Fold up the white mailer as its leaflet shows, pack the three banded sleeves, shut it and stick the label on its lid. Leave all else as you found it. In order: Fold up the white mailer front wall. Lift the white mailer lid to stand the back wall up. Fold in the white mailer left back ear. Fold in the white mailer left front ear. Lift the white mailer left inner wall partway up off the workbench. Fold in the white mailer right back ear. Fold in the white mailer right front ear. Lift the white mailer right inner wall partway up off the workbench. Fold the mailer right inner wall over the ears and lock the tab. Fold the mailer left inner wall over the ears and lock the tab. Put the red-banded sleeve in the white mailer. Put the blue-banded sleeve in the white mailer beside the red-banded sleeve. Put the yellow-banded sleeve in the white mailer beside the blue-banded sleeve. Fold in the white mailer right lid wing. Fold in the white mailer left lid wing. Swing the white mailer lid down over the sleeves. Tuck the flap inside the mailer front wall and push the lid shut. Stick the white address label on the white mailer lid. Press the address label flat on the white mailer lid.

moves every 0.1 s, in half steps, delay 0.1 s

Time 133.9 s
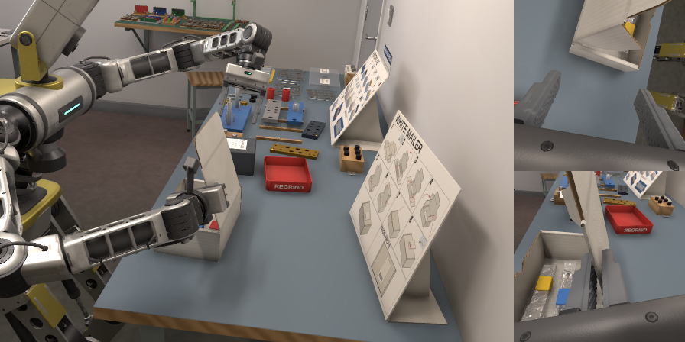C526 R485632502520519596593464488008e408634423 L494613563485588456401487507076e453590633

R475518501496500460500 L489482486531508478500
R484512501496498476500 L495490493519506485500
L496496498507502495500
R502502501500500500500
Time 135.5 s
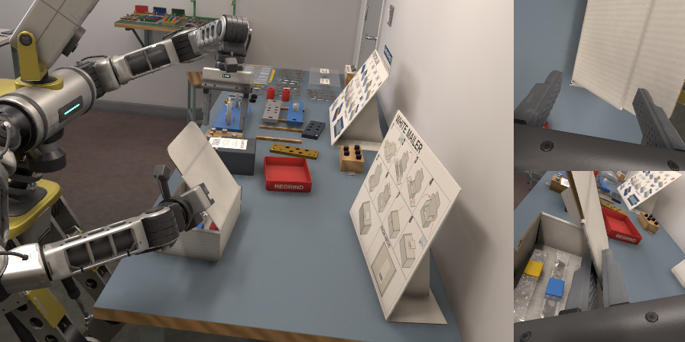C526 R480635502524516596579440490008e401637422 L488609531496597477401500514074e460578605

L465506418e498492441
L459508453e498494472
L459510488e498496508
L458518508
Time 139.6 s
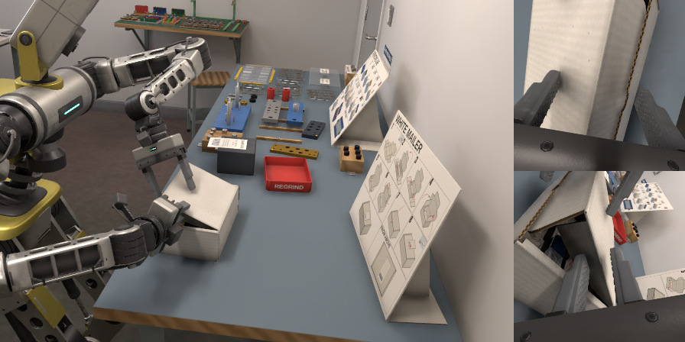C526 R470644494532522592537408509024e385636418 L464647518541586469413547514078e462585602

R482472437466502510496e483426476 L485510504503500517500
R504480448474516525500 L483514503504500520500
R526494462483532538496 L484516501504500522500
R539502470488540546500 L488516501504500522500
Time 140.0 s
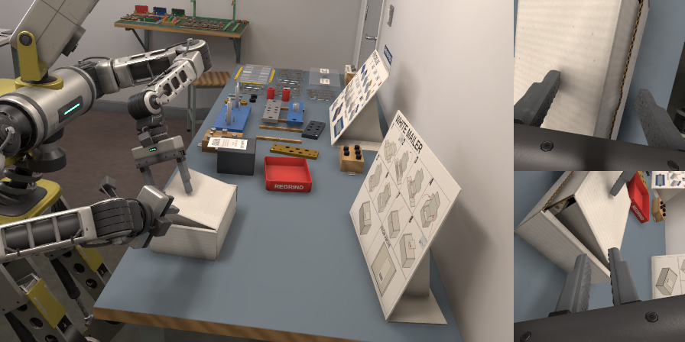C526 R467639481532546583547417528020e382622412 L461648518532590470409538515078e463586603

R541502471491542549496 L490516502503500521500
R539500470491542549500 L492518503503500517500
R539500470489542548500 L495520502503500513500
R539500470489542548500 L497518501
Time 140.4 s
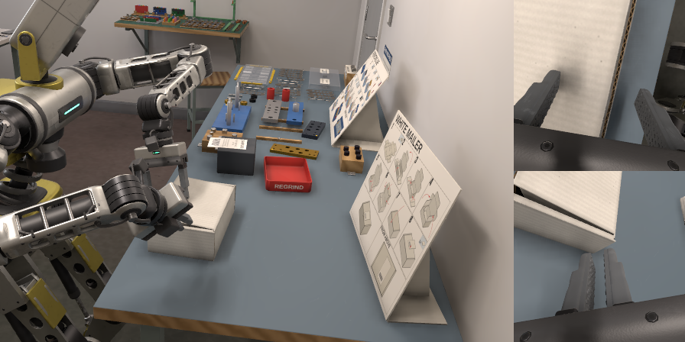C526 R476639475535564568579441515011e391622414 L459651519519594472404524516078e463590604

R539500470490542547495 L497514501
R539502470490542547500
R538502472489542548495 L499504502
R531502478489542548500 L499492502
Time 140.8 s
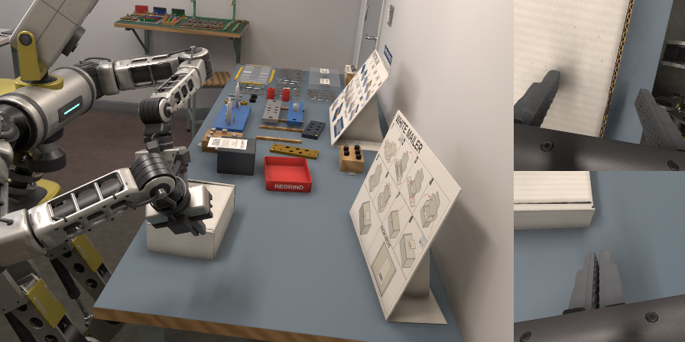C526 R484639468528580553596472491003e405621418 L458654519517595473404522516078e464591604

R521500484489538544500 L503476504501500503491e496482504
R511498492493524528500 L521456517505498498500
L538444535513496497485
L557454551515496496500
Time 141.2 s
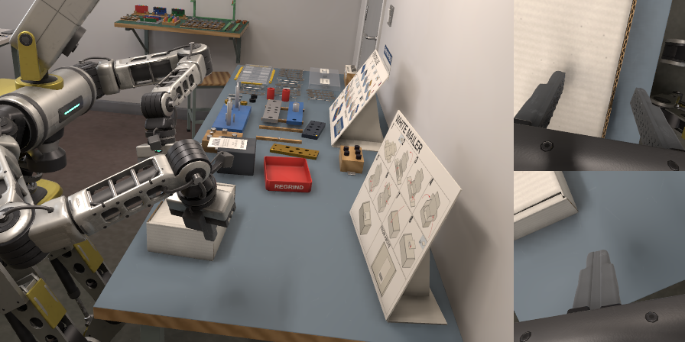C526 R489639465514590541595500467000e417618424 L460649520517595475404521516069e463588605

L572470563516496495491
L577482570516496495500
L579482571516496495492
L578482568516496495500e487486531
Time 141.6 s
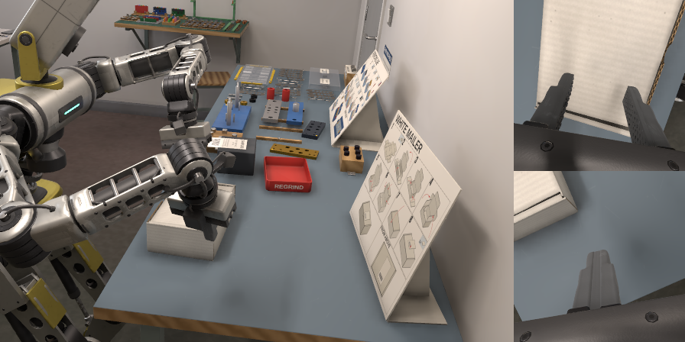C526 R489639465514590541594500467000e417618424 L474641533520597486404523516052e460584613

L574482571514496494500
L562484591506498483500
L548486614499500470500
R499500502 L540488625494502459500
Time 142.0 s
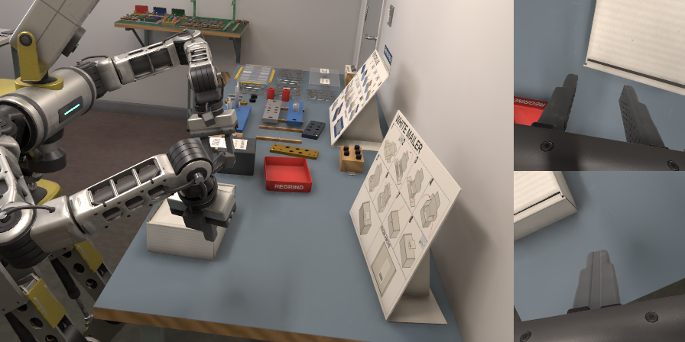C526 R489639465514590541594500467000e417618424 L489638549527596495405527516044e457583622

L539488623491504451500e418530629
L539488623489502445500e400542624
L539490620489502445500
L532492597491502446500
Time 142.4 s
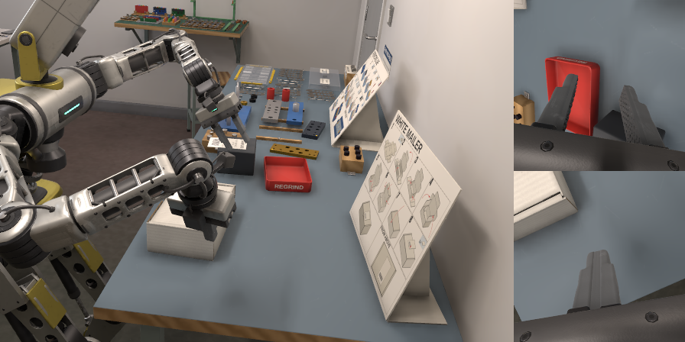C526 R489640465514590541594500467000e417618424 L498635576558581489421559514044e440589649

L522494567492502449500
L510496534496502469500
L503498513499500488500
hold
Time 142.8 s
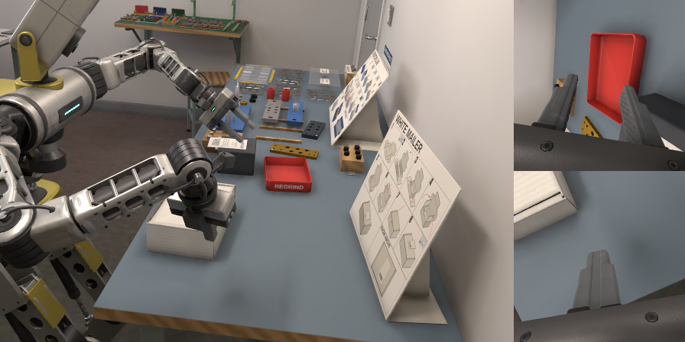C526 R489639465514590541594500467000e417618424 L503634591581556483445583512044e422600663

hold
hold
hold
R497500501
hold
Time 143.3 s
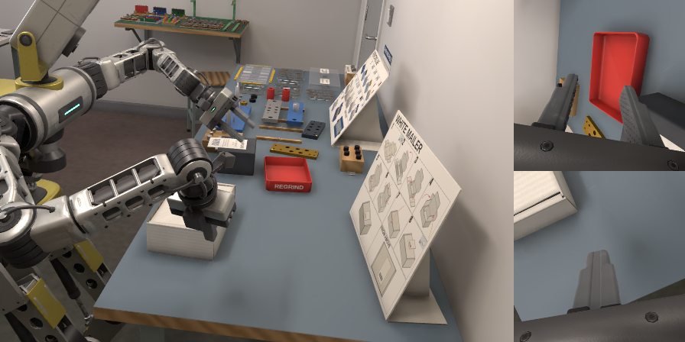C526 R489639465514590541594500467000e417618424 L503634591581556484445583511044e422600663

hold
hold
B496500504
B484500516
B468499532
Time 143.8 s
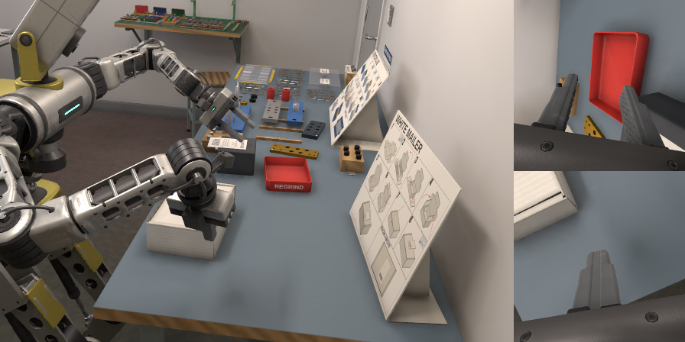C526 R489640465514590541595500467000e417618424 L502634592581556484445583511044e421600663

R496496504 B455498544
L496498503 B451498547
L499500502 B457499542
B470499530
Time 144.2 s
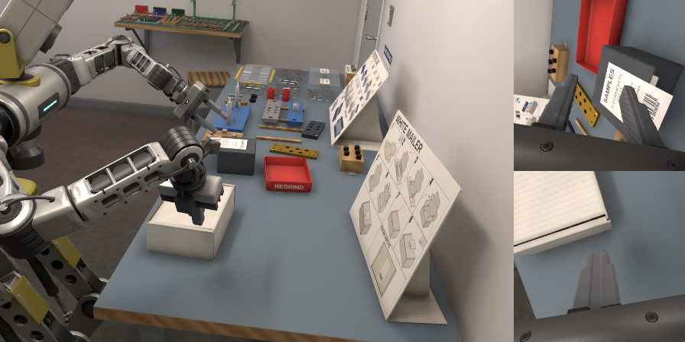C526 R480639481509590543598500478000e414618431 L479634608583556493444583505044e390600669

L503502499 B487499513
R504502496 L504502496
hold
R500500500
